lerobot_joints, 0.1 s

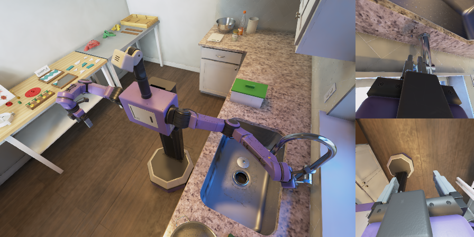R joints 158 89 55 131 -5 -150 108, 325 -333 1160, 0 0 -100, 0 -100 0, 94. L joints 121 118 83 74 -112 -112 -90, 112 888 1062, -33 55 -77, -93 -33 16, 13. Torso joints 790. Base. Camera 608 559 1945, -54 -35 -76, -46 88 -7
{"right_j1.pos": 157.9, "right_j2.pos": 89.4, "right_j3.pos": 54.8, "right_j4.pos": 131.3, "right_j5.pos": -5.0, "right_j6.pos": -149.9, "right_j7.pos": 108.3, "right_grip.pos": 100, "left_j1.pos": 120.6, "left_j2.pos": 118.4, "left_j3.pos": 83.3, "left_j4.pos": 73.6, "left_j5.pos": -111.7, "left_j6.pos": -111.7, "left_j7.pos": -89.8, "left_grip.pos": 14, "t1.pos": 790.4, "forward.pos": 0.0, "left.pos": 0.0, "turn_left.pos": 0.0}

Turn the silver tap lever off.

{"right_j1.pos": 157.8, "right_j2.pos": 89.4, "right_j3.pos": 54.8, "right_j4.pos": 131.3, "right_j5.pos": -5.0, "right_j6.pos": -149.9, "right_j7.pos": 108.2, "right_grip.pos": 100, "left_j1.pos": 120.6, "left_j2.pos": 117.7, "left_j3.pos": 82.9, "left_j4.pos": 72.8, "left_j5.pos": -111.0, "left_j6.pos": -113.3, "left_j7.pos": -87.9, "left_grip.pos": 38, "t1.pos": 790.3, "forward.pos": -0.1, "left.pos": 0.0, "turn_left.pos": 0.0}
